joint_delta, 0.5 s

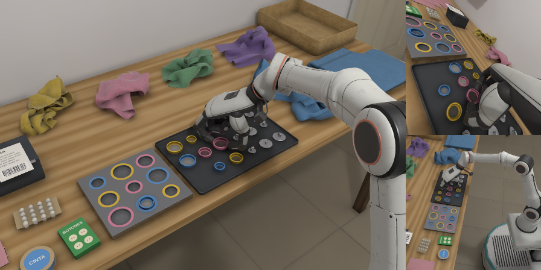R joints 36 23 91 25 58 -93, 638 -268 787, 0 1 -100, 95 32 1, 22, tips 24 36 155, 24 97 156, 9 61 99, -14 57 89, -30 56 79. Torso joints 284. Camera 138 383 1529, 50 -57 -65, -74 -67 2

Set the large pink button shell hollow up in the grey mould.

R449430534470497579485t500505499i500495499m500500492r499501492l500502494
